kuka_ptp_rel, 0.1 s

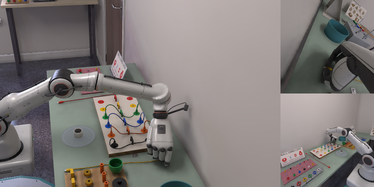R joints 14 52 51 -67 96 74, 747 -307 -2, 5 -2 -100, -31 -95 0, 0, tips 25 52 154, 27 79 156, 9 62 90, -14 58 81, -31 58 73. Torso joints 333. Base. Camera 313 -1278 1002, 25 81 -53, 96 -28 4

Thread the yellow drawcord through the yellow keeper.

PTP_REL {A1 0.19, A2 0.29, A3 -0.41, A4 0.01, A5 -0.02, A6 -0.22}
